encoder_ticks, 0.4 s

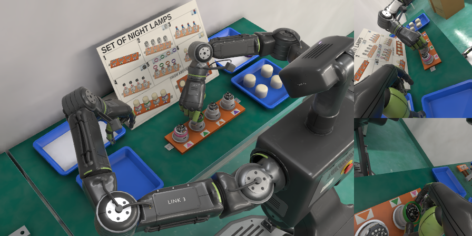R joints 85 18 -82 86 116 -77 -59, 404 40 54, 0 -1 -100, -58 82 -1, 26, tips 17 19 107, 16 75 107, 6 45 64, -10 41 58, -21 41 52. L joints 112 70 -96 92 129 -83 -55, 431 313 171, -2 -1 -100, -17 98 0, 40, tips 15 -9 124, 15 -84 125, 7 -43 74, -10 -40 66, -22 -39 59. Torso joints 289. Base. Camera -256 712 1106, 50 -44 -75, -66 -75 0
3013,2253,1115,3032,3366,1174,1374,26,17,19,107,16,75,107,6,45,64,-10,41,58,-21,41,52,3320,2842,955,3097,3517,1100,1427,40,15,-9,124,15,-84,125,7,-43,74,-10,-40,66,-22,-39,59,289,0,0,2048

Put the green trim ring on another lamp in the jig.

2997,2254,1110,3033,3354,1183,1367,11,16,23,105,17,71,106,6,45,64,-10,41,58,-21,41,52,3320,2842,955,3097,3517,1100,1427,39,15,-9,124,15,-84,125,7,-43,75,-10,-40,66,-21,-39,59,289,0,0,2048
